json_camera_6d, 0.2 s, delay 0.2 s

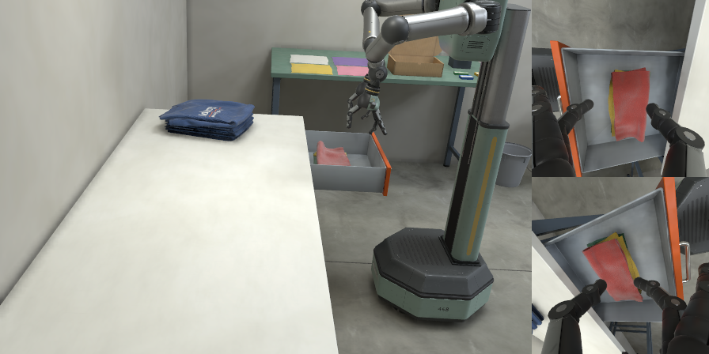R 417 -287 2489, -30 90 31, 92 36 -16, 38, tips 0 -29 145, 23 102 129, 0 27 147, -23 102 129. L 393 -206 2279, -25 91 32, -97 -25 -2, 77, tips 0 47 145, 23 -101 130, 0 -47 147, -23 -103 129. Base. Camera 1625, 5 -91 -41
{"right": {"position": [0.417, -0.287, 2.489], "rotation": [0.259, -0.240, 0.936, 0.918, 0.363, -0.161], "gripper": 0.038, "thumb": [0.000, -0.029, 0.145], "index": [0.023, 0.102, 0.129], "middle": [0.000, 0.027, 0.147], "ring": [-0.023, 0.102, 0.129]}, "left": {"position": [0.393, -0.206, 2.279], "rotation": [-0.060, 0.316, -0.947, -0.967, -0.254, -0.023], "gripper": 0.077, "thumb": [0.000, 0.047, 0.145], "index": [0.023, -0.101, 0.130], "middle": [0.000, -0.047, 0.147], "ring": [-0.023, -0.103, 0.129]}, "base": [0.000, 0.000, 0.000]}

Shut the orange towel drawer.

{"right": {"position": [0.442, -0.284, 2.494], "rotation": [0.450, -0.031, 0.893, 0.797, 0.465, -0.385], "gripper": 0.038, "thumb": [0.000, -0.029, 0.145], "index": [0.023, 0.102, 0.129], "middle": [0.000, 0.027, 0.147], "ring": [-0.023, 0.102, 0.129]}, "left": {"position": [0.401, -0.207, 2.264], "rotation": [-0.110, 0.218, -0.970, -0.956, -0.291, 0.044], "gripper": 0.113, "thumb": [0.000, 0.067, 0.145], "index": [0.023, -0.103, 0.129], "middle": [0.000, -0.066, 0.147], "ring": [-0.023, -0.102, 0.130]}, "base": [0.000, 0.000, 0.000]}
